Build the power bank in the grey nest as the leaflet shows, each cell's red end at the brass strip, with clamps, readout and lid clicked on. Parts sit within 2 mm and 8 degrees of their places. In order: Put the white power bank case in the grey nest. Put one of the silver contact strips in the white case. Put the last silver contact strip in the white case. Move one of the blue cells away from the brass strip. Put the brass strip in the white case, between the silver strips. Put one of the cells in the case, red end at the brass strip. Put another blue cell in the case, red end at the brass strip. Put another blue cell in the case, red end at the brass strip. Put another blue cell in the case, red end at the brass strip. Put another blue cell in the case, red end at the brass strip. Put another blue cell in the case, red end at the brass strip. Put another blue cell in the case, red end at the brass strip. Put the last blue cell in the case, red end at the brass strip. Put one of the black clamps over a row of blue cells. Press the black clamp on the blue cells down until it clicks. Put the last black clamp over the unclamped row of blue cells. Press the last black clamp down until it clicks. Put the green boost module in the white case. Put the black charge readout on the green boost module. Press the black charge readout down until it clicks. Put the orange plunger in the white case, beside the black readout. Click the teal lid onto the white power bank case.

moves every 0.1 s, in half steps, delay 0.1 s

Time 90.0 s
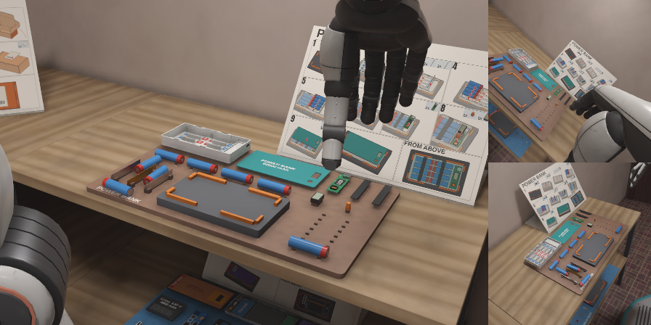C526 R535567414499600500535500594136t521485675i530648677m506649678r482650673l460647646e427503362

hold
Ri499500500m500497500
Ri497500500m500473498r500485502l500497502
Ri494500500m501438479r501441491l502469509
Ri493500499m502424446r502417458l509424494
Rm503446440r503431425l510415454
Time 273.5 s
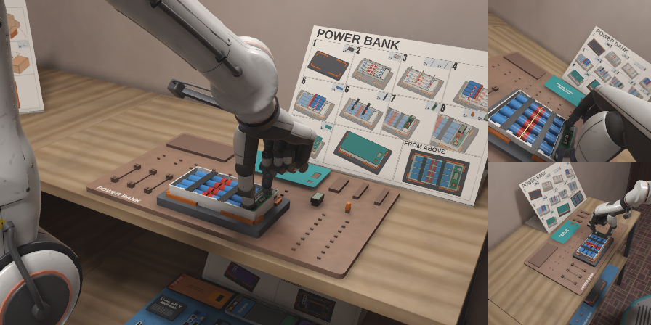C526 R512618467496599509549494587028t522533677i522602678m509563595r486559584l469557576e444501365

R496500501
R497500499502500506500
R501500496504500511500
R505500496504502511500
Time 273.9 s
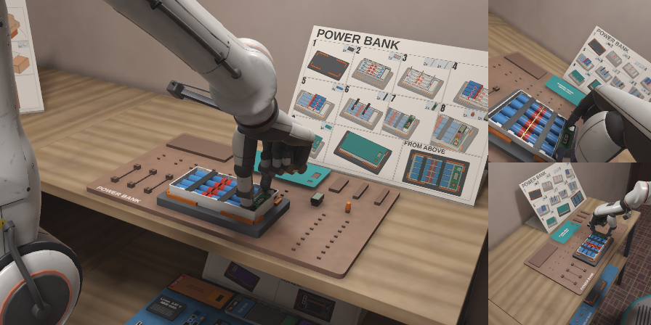C526 R511618467493599510549495587028t521534677i522602678m509563595r486559584l469557576e445501366

R506502498501500510500
R502500499500500506500t500503500i500496500m500500502r500500502l501500502
Rt500499500i500498500m500499507r500501504l500500504
Rt500497500i500499500m500500509r500500506l500499505
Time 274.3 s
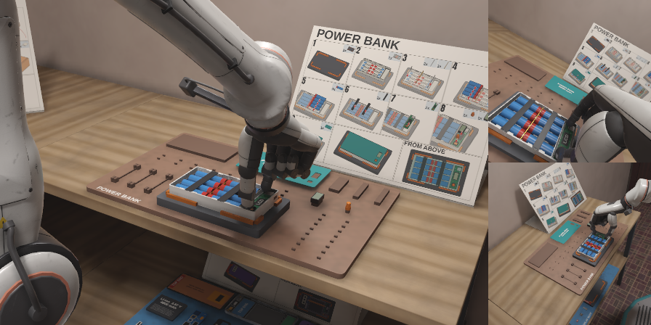C526 R511618467487599511549497587028t521534677i522602678m509562596r486559585l470557577e446501367

Rm500500508l500500504
Rm500500503r500500503
Rm500500502r500499502l500500502
Ri499500500r500499502
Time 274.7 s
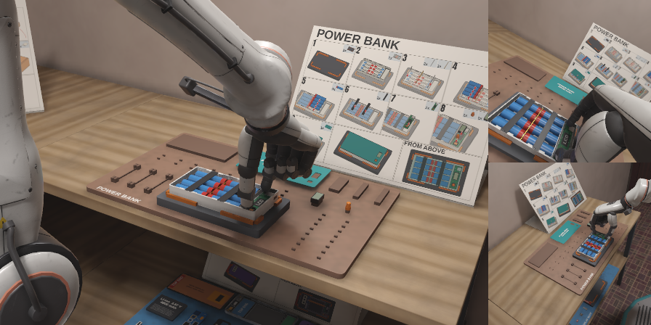C526 R511618467487599511550496587029t521532676i522602678m509562604r486559591l469557582e446501367

hold
R500494500t500498500r500499502l501499501
R500486500497500497500
R498480501490500491500t500499500l501499501
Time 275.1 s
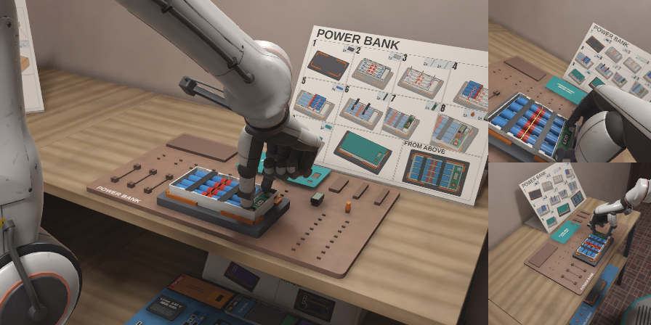C526 R512618467487599511550497587030t521531676i521602678m509562605r486558593l469556584e446501366

R496480501486500486500
R494486502486500486500t500501500
R497492503487500488500
R499496503493498492500
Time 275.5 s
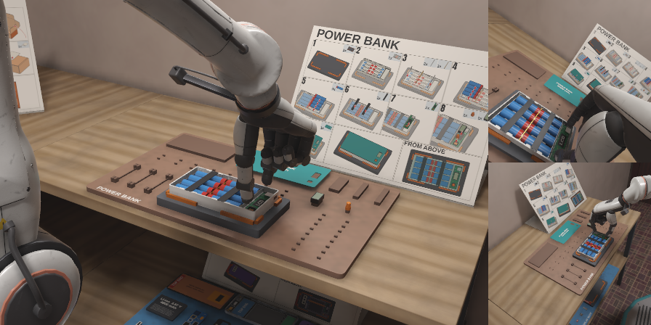C526 R511614467497600502550500587030t521531676i521602678m509562605r486557594l470555585e444501364

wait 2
R500498500
hold
Rt500495501i500506501
Rt500481503i500521503
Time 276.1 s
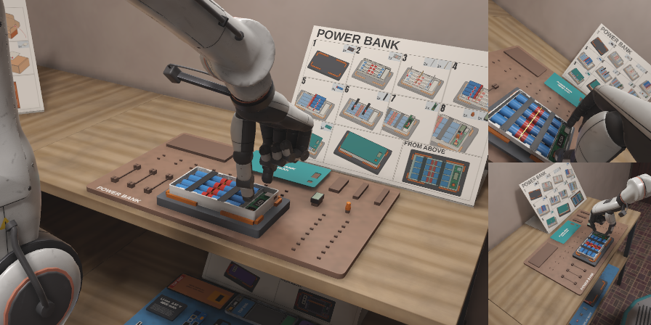C526 R511614468499600500549501587030t521531677i521603678m509562605r486557594l470555585e444501364

Rt501469502i500536500
Rt501465499i501535497
Rt501472496i501523496
Rt500484496
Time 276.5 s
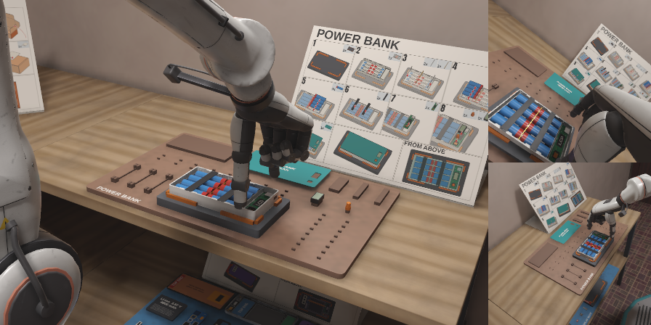C526 R511614468499600500549501587086t522495678i521643678m509562605r486557594l470555585e444501364

hold
hold
hold
hold
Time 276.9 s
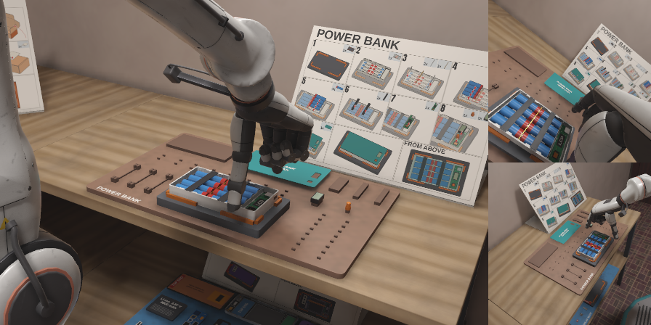C526 R511614468499600500549501587098t522485675i522646677m509562605r486557594l470555585e444501364

hold
hold
R502496499t500510502i500496501
R502492499t500515502i500490501
R503492501t500517501i500489500
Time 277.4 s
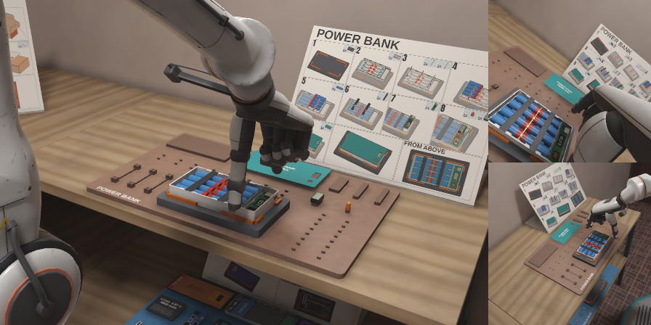C526 R512613468499600500549501587086t522493677i522640679m509562605r486557594l470555585e444501364

R504496501t500512500i500491499
R507500502t499511499i499491499
R510500503t499512500i499488500
R510500505t500513500i500487500
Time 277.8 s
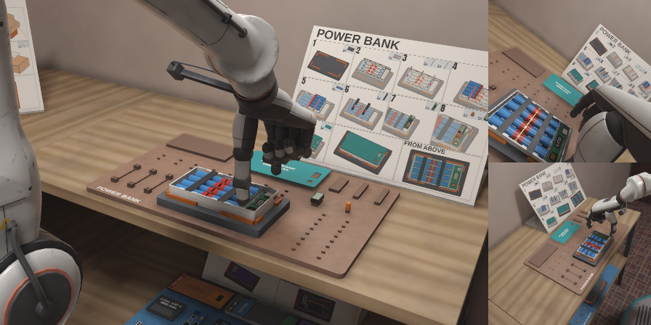C526 R513613468499600500549501587063t521510676i521625678m509562605r486557594l470555585e445501365

R512500504t500512498i500487500
R515502505t500510494i500488492
R517502507t500509487i500488485
R517502507t501508484i502489480
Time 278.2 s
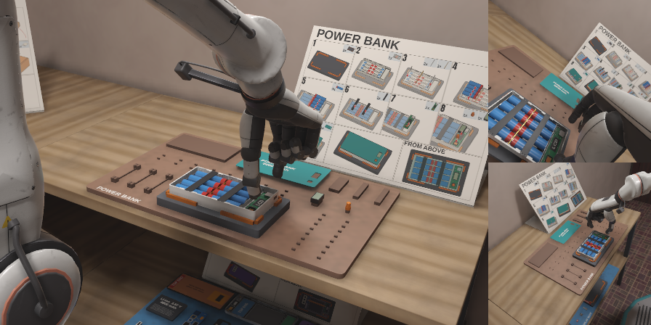C526 R516614470499600499549501587038t521525670i521607670m509562605r486557594l470555585e447501368

R520504508t500503492i502490487
R520506508t502505491i502490494
R520506508t502510494i501492499
R520504508t501508496i500498499
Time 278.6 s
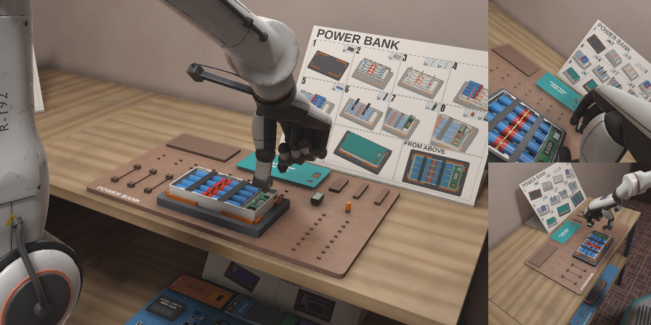C526 R520615472499600499549501587023t523533656i524594657m509562605r486557594l470555585e450502371

R522506507499502498500t499500499i500499499m500500498r500500498l500500499
R520506508t500496499i500499500m499500500r500499500l501500500
R520506508t501501499m500500501r500500501
R520508508t501506500r500500501l500500501
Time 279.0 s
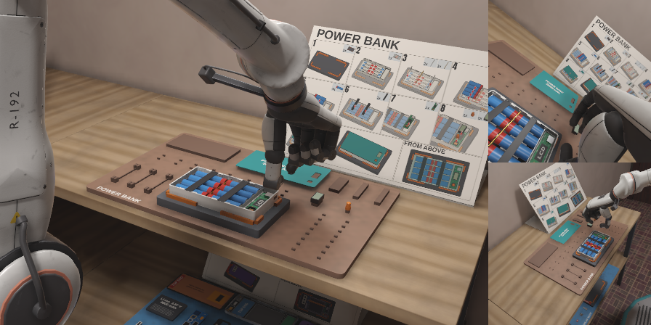C526 R525616473499600499549501587022t523534654i524593656m509562605r486557594l470555584e453502375

R520508508502500499500t501507500i500499500
R520506508t500502499i500498499m500500499r500500499l500500499
R520506508t500501500i500499500m499500500l501500500
R520506510t500499500i500499500
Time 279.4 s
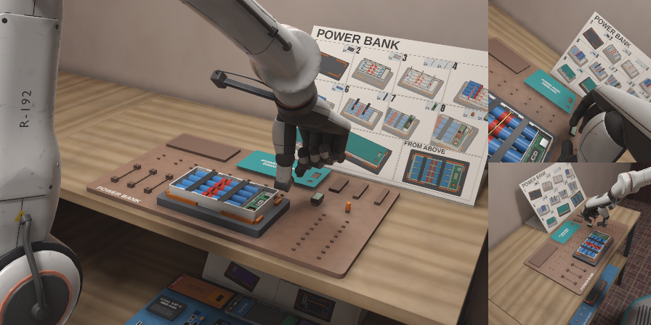C526 R529618476499600499549501587015t524540654i524592656m509562605r486557593l470555584e457503378

R520508508t500502499i500497499m500500497r500501497l500501497
R522508507t501500500i500499500m501500500r500500501l500501500
R522506507t500501500i500501500m500500501r500500501l500500501
R520506508
